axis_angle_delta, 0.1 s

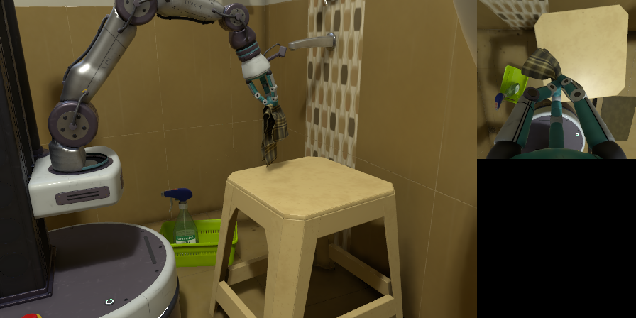R 542 -29 615, 41 -3 -91, -45 -87 -18, 0, tips 0 1 121, 7 4 128, -4 2 126. Camera 87 -966 785, 34 89 -30, 93 -37 -3

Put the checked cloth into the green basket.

position: -1.5 5.9 -1.0; rotation: -0.01 0.02 1.00 7.7; gripper: 6.4; thumb: 0.0 2.9 -2.8; index: -4.7 -2.8 -6.1; middle: 3.8 -2.2 -5.6
